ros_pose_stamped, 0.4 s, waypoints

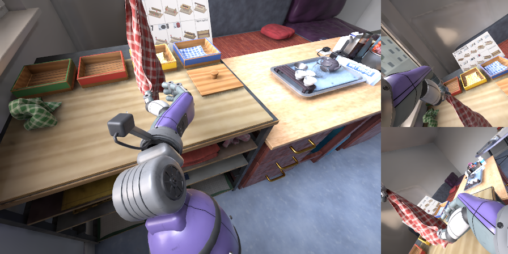R 491 71 206, 82 55 -18, 56 -83 0, 26, tips 15 26 124, 21 67 126, 4 67 125, -12 68 121. L 570 112 374, 20 13 -97, -82 -52 -24, 0, tips 13 -52 120, 23 -51 126, 3 -52 128, -13 -47 122. Base. Head 0 50. Camera 196 0 435, 64 0 -77, 0 -100 0
right_pose: {position: {x: 0.4909, y: 0.0711, z: 0.2060}, orientation: {x: -0.734, y: -0.223, z: -0.614, w: 0.187}}
right_gripper: {position: 0.0264}
right_thumb: {thumb_x: 0.0150, thumb_y: 0.0260, thumb_z: 0.1243}
right_index: {index_x: 0.0207, index_y: 0.0674, index_z: 0.1257}
right_middle: {middle_x: 0.0044, middle_y: 0.0674, middle_z: 0.1252}
right_ring: {ring_x: -0.0125, ring_y: 0.0680, ring_z: 0.1215}
left_pose: {position: {x: 0.5700, y: 0.1116, z: 0.3742}, orientation: {x: -0.868, y: 0.480, z: -0.058, w: 0.108}}
left_gripper: {position: 0.0000}
left_thumb: {thumb_x: 0.0133, thumb_y: -0.0523, thumb_z: 0.1203}
left_index: {index_x: 0.0232, index_y: -0.0507, index_z: 0.1258}
left_middle: {middle_x: 0.0028, middle_y: -0.0518, middle_z: 0.1276}
left_ring: {ring_x: -0.0127, ring_y: -0.0468, ring_z: 0.1217}
base: {forward: 0.0000, left: 0.0000, turn_left: 0.000}
head: {pan: 0.002, tilt: 0.872}

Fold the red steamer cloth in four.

right_pose: {position: {x: 0.4909, y: 0.0762, z: 0.2071}, orientation: {x: -0.739, y: -0.198, z: -0.621, w: 0.169}}
right_gripper: {position: 0.0260}
right_thumb: {thumb_x: 0.0152, thumb_y: 0.0259, thumb_z: 0.1243}
left_pose: {position: {x: 0.5692, y: 0.1113, z: 0.3746}, orientation: {x: -0.869, y: 0.480, z: -0.058, w: 0.108}}
left_thumb: {thumb_x: 0.0212, thumb_y: -0.0822, thumb_z: 0.1001}
left_index: {index_x: 0.0174, index_y: -0.0238, index_z: 0.1112}
left_middle: {middle_x: 0.0059, middle_y: -0.0344, middle_z: 0.1181}
left_ring: {ring_x: -0.0127, ring_y: -0.0475, ring_z: 0.1217}
base: {forward: 0.0000, left: -0.0001, turn_left: 0.000}
head: {pan: 0.001, tilt: 0.872}
